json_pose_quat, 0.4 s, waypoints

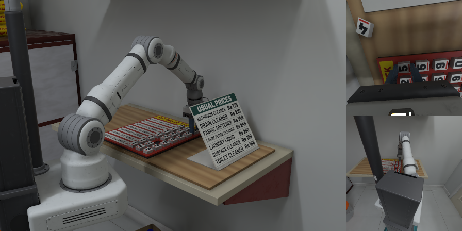R 642 315 904, 1 0 -100, -94 -33 -1, 33. Base. Camera -151 -1084 1501, 42 85 -31, 90 -44 -1
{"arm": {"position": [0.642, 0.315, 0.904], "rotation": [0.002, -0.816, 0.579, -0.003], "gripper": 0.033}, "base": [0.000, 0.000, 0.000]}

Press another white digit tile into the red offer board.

{"arm": {"position": [0.642, 0.315, 0.905], "gripper": 0.048}}
